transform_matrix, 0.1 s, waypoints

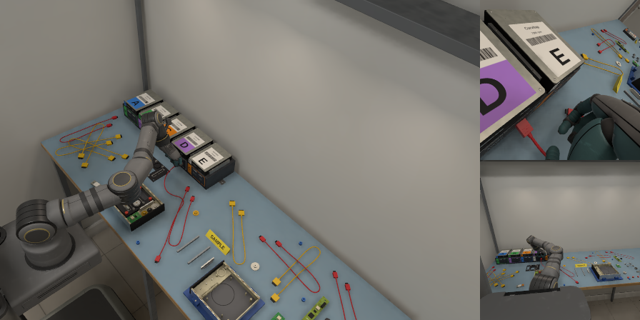R 599 67 72, 10 22 -97, 12 -97 -21, 10, tips 14 23 91, 15 55 92, 5 37 62. Base. Camera -29 -801 1203, 54 45 -72, 71 -70 10
matrix: 0.987 0.122 0.100 0.599 0.098 -0.971 0.218 0.067 0.123 -0.205 -0.971 0.072; gripper: 0.010; thumb: 0.014 0.023 0.091; index: 0.015 0.055 0.092; middle: 0.005 0.037 0.062
base: 0.000 0.000 0.000

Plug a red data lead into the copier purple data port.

matrix: 0.987 0.123 0.100 0.587 0.099 -0.971 0.218 0.067 0.123 -0.205 -0.971 0.093; gripper: 0.009; thumb: 0.014 0.024 0.090; index: 0.014 0.054 0.091
